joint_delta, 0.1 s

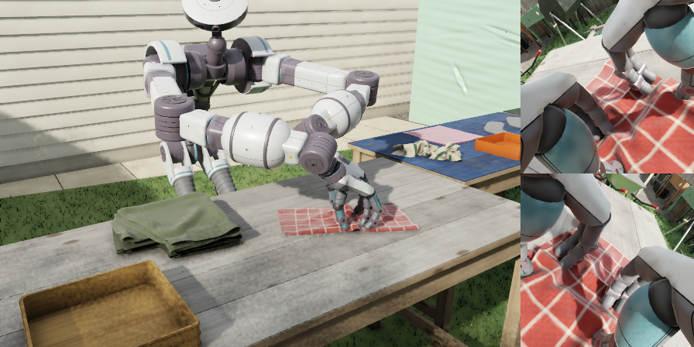R joints 113 19 -89 56 110 -54 -46, 927 21 820, 1 1 -100, 28 96 1, 38, tips 22 33 152, 30 90 154, 6 94 154. L joints 114 29 -95 95 46 -94 108, 825 84 820, 1 1 -100, -76 -65 -2, 39, tips 22 -30 152, 30 -89 154, 6 -91 154. Torso joints 367. Base. Camera 1803 -799 1383, -81 48 -33, 52 86 -2

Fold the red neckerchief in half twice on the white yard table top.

R499497498495499498499495t500501501i500496499m500497500 L499499497498497500501518t499513502i500494501m500496500 B500500500
